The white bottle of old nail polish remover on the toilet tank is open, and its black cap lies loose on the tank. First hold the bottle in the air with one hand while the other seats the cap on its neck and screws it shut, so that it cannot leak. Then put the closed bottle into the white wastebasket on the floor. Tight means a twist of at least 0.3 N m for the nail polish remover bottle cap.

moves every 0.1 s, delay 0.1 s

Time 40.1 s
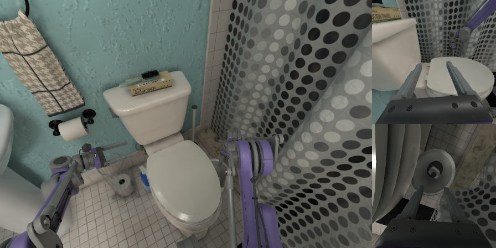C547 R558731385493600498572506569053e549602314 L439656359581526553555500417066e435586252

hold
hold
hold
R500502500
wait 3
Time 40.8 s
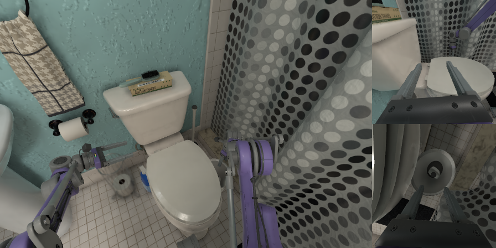C547 R558732385493600498572506569053e549602314 L439656359581526553555500417066e435586252

hold
hold
hold
hold
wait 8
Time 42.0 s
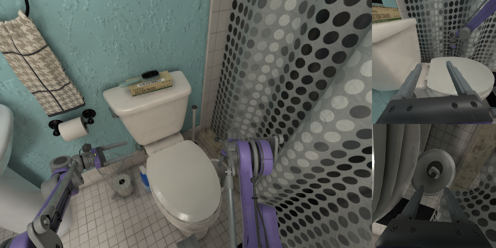C547 R558732385493600498572506569053e549602314 L439656359581526553555500417066e435586252

done
